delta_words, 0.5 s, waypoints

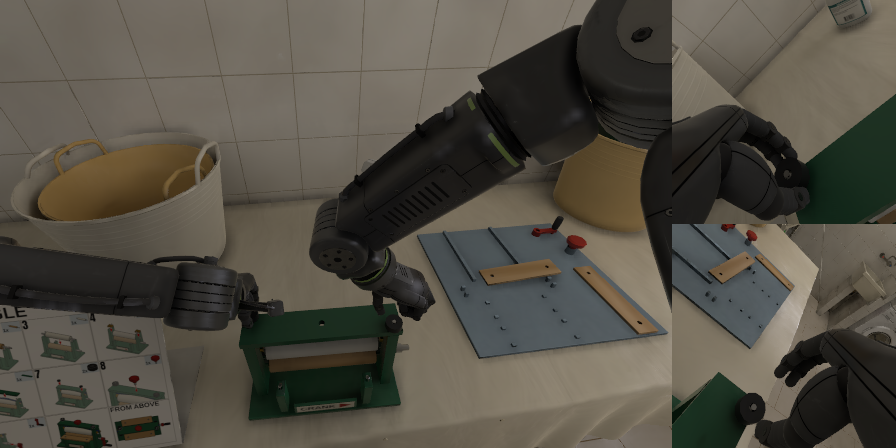R 100 411 288, 0 100 0, 100 0 10, 41, tips 13 13 104, 20 66 105, 5 66 105, -8 34 56, -18 33 50. L -152 456 308, 0 100 -1, 12 -1 -99, 24, tips 13 -21 105, 20 -57 106, 6 -57 106, -8 -34 55, -18 -33 50. Base. Camera 662, 0 63 77, 100 0 0

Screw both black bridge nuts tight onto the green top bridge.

R right 0t500500500i500501500m500500500r500500499l500500500 L near 1 cw 22 close 18t501481494i499510497m499510496r500500496l501499497 B500500500
